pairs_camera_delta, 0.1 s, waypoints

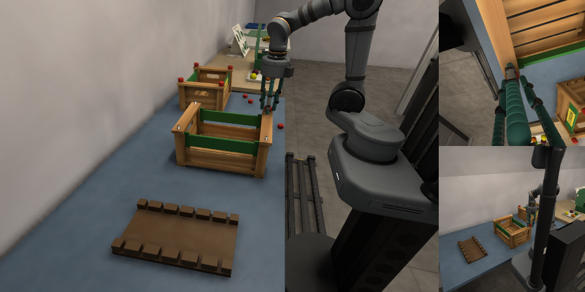R 199 -155 946, -3 82 57, -96 13 -25, 40. Base. Camera 1361, 3 -82 -56

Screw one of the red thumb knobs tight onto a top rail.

position x=+0 y=+0 z=+0 rotation rx=+0.1 ry=-1.9 rz=-1.3 | base forward=+0 left=+0 turn_left=+0.0
